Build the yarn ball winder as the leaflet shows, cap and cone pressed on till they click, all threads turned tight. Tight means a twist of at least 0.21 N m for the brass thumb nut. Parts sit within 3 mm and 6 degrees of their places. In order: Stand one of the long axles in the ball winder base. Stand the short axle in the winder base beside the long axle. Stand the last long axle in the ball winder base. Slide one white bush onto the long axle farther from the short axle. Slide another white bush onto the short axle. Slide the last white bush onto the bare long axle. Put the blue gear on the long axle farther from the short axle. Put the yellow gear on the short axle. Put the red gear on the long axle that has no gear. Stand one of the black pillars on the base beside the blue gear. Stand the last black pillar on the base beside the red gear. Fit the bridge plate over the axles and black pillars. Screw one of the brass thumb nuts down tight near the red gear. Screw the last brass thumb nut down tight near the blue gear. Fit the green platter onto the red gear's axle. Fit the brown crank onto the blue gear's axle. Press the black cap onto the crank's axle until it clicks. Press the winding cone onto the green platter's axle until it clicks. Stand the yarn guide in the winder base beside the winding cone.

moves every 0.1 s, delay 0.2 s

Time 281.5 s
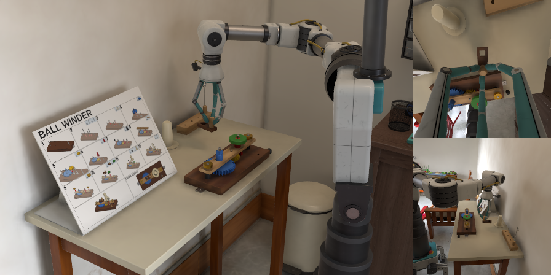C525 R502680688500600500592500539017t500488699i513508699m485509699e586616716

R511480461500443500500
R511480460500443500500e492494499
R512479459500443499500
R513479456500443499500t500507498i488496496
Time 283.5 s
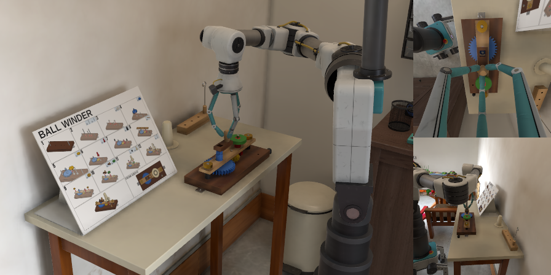C525 R514675649500600500458500591017t500488699i513508700m485509699e572617713

hold
R500500497502501500500
R500501496503502500500
R500502495
R500503497i488496496e500498500
R501504498
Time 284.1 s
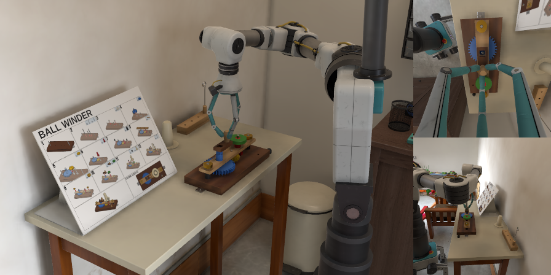C525 R513675648501600502460498591017t500488699i513508700m485509699e570617713

R501504499
hold
hold
hold
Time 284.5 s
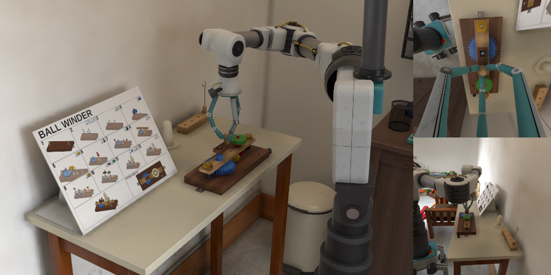C525 R513677648501600502460498592017t500488699i513508700m485509699e570616713

hold
R500502498500501501500
R500504498500502501500
R501505498
R501504499t500504499i491496497m509496497
Rt500501499i497499499m503499499
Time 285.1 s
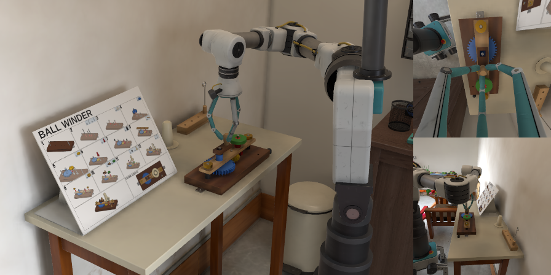C525 R513678648500600502461498592017t500488699i513508700m485509699e570617713

R501501499t500499500i501500500m499500500
Rt500499500i501501500m499501500
Rt500498500i501501500m499501500
Rt500497500i502501500m499501500
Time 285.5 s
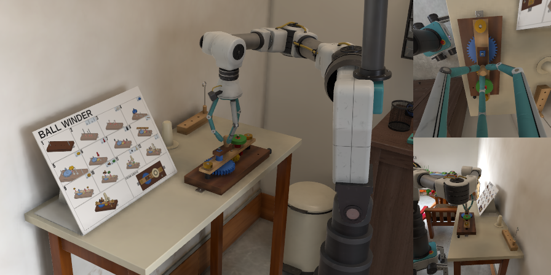C525 R513679648500600502461498592020t500487699i514509700m484510700e570617713

Rt500493500i505502500m496502500
Rt500493500i505502500m495502500
Rt500495500m496502500
hold
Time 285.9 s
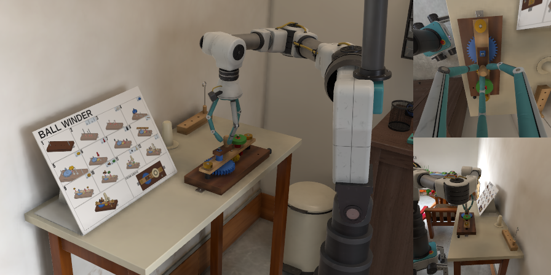C525 R513679648500600502461498592029t500481699i518511700m480512700e570617713

Rm501499500
Rm502499500
Rm502499500
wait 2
R502489500t500499500
R504480502501502500500t500502500i497498500m503498500
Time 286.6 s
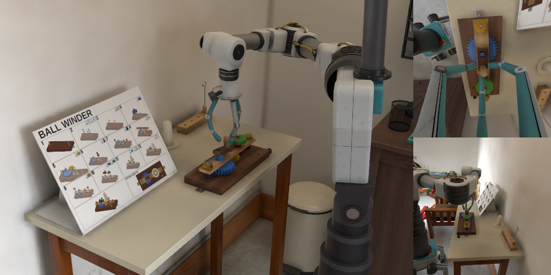C525 R513679648500600502461498592033t500478699i520512700m480512700e570617713

R513473510500511500500i496498499m504498499
R522475518500523500500t500507498i491495497m509495497
R532486528500537501500t500499500i499500500m501500500
R537498532500548501500t500502499i496498499m504498499
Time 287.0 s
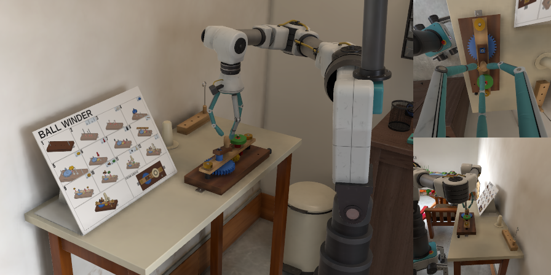C525 R516672651500600502471498596023t500481699i515509698m485509698e575615714

R538509532499555501500t500499501i503501501m497501501
R536513531499557501500t500502500i498498500m502498500
R534515529499558501500t500505499i493496498m507496498
R533516528500558500500t500500501i502501501m498501501
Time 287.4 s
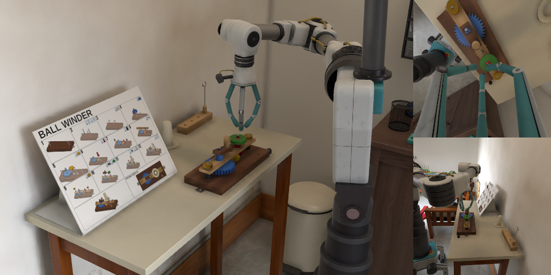C525 R528674662500600501528499596021t500482699i514508699m486508699e595614717

R532517527500559500500
R532518527500558500500t500497501
R532521528500558501500
R533525528500557501500e559489484
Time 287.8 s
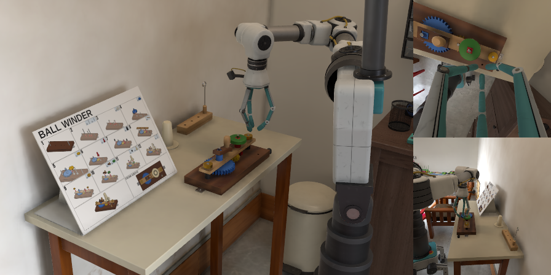C525 R539680672500600501581499558023t500482700i515509699m484509699e615612716

R531531526499552500500e553492484
R527536522499545500500e541493485
R519536516500530500500
R512533510
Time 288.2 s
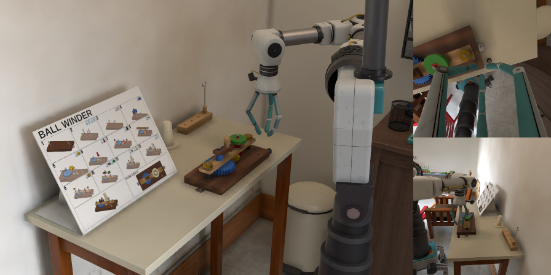C525 R549689681500600499600500501024t500481699i516509700m484509700e632608711

R506525504
R503517501500501500500
R502509499
R501503499
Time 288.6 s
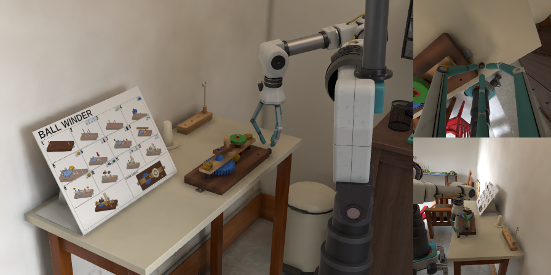C525 R552699684500600500599500487024t500481699i516509700m484509700e634608710

hold
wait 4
R500502499
R500505499
R500510499
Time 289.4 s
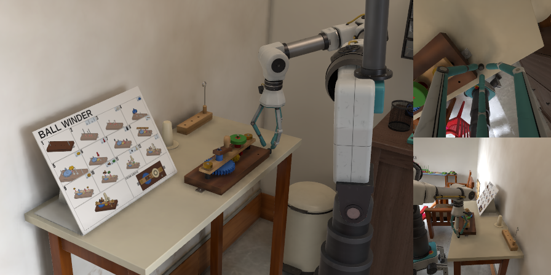C525 R552700684500600500599500487024t500481699i516509700m484509700e634608710

R500512499
R500511499
R500508499
hold
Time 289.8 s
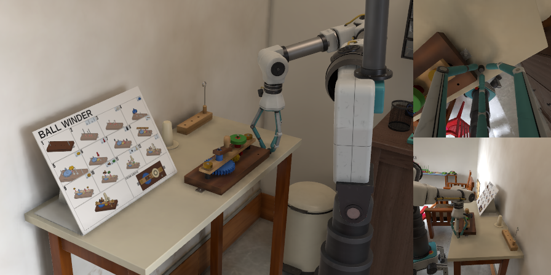C525 R552704684500600500599500487024t500481699i516509700m484509700e633608710

hold
hold
Rt500502500i497499500m503499500
Rt500505500i495498500m504498500
Ri495497500m504498500
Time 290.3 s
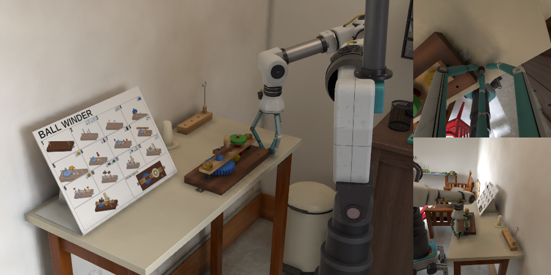C525 R552706684500600500599500487024t500481699i516509700m484509700e633608710

Rt500505500i496497500m504497500
Rt500499500i495497500m501500500
Rt500504499i495497498m505497498
Rt500508497i491495496m509494496
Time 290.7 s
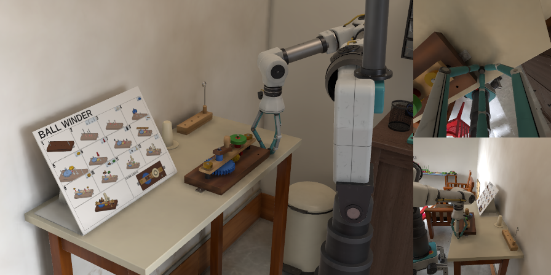C525 R552706684500600500599500487015t500486700i511507700m487507700e633608710

Rt500507498i494497497m508495497
Ri494496497
hold
hold
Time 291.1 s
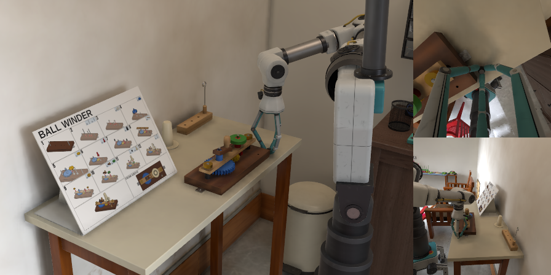C525 R552706684500600500599500487013t500487699i510506699m488507699e633608710

R500490498t500506498i493496497
R500479498m508495497
R499467498i493495497
R497458496500501500500
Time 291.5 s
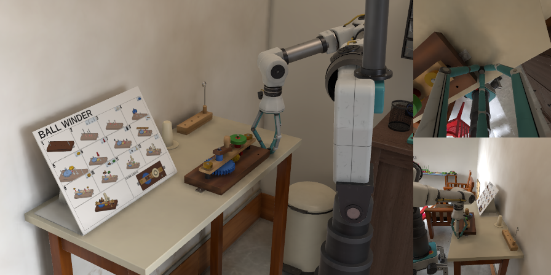C525 R552704684500600500599500487013t500487699i510506699m488507699e633608710

R492451490500505500500
R484446483500512500500
R473448472500520500500
R462452462500527500500
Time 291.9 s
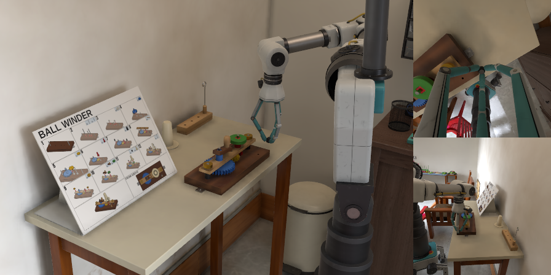C525 R550691682500600500599500484013t500487699i510506699m488507699e633607710

R453462453500533500500
R447470448500536500500
R445476445500538500500e401509507
R445479445500537500500e401505498
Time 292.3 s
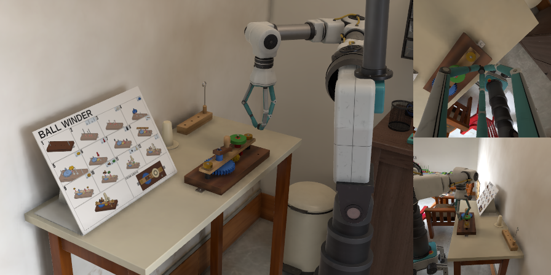C525 R538676670500600500589500455013t500487699i510506699m488507699e609612716

R447483447500534500500
R452489451500529500500
R459501458500522500500
R467511466500516500500
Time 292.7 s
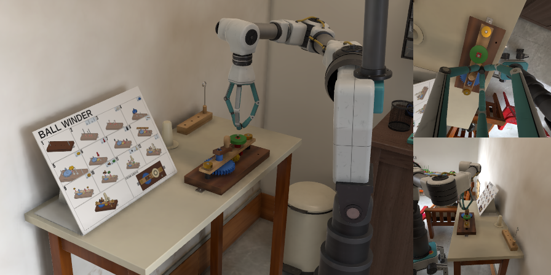C525 R519670653500600500564500423013t500487699i510506699m488507699e576614715

R478520476500510501500
R487523485
R494520492
R498515496
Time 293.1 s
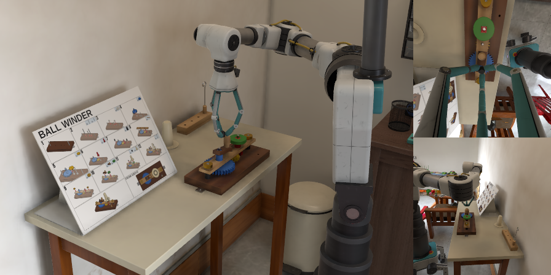C525 R509674642500600500549500413013t500487699i510506699m488507699e562616710

hold
hold
hold
hold
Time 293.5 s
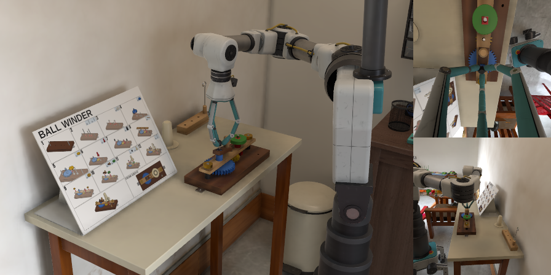C525 R507679641500600500549500413013t500487699i510506699m488507699e562618710

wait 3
R502500499
R502501499
R502502499
R501503499
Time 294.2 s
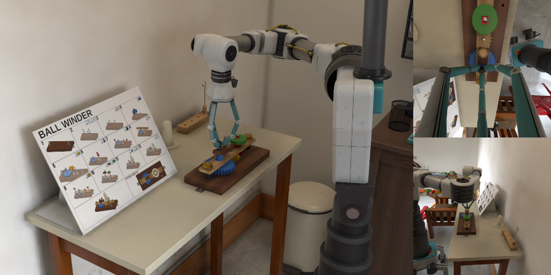C525 R508679641500600500549500413013t500487699i510506699m488507699e562618710

R501504499
R501505498m508494497
hold
hold
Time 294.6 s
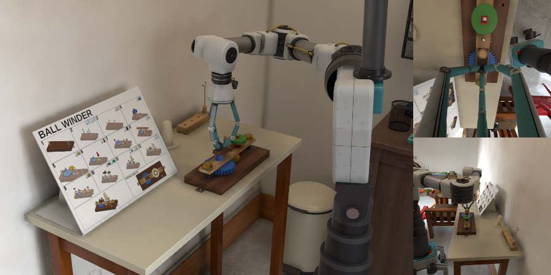C525 R508680641500600500549500413013t500486699i510506699m488507699e562619710

hold
R501499499i494496498
R501496499
R501495499
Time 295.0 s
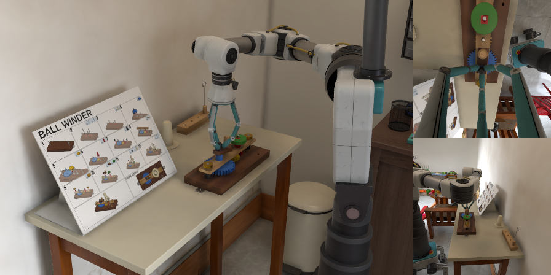C525 R508681641500600500549500413013t500486699i510506699m489506699e562619710

R500494499
hold
hold
hold
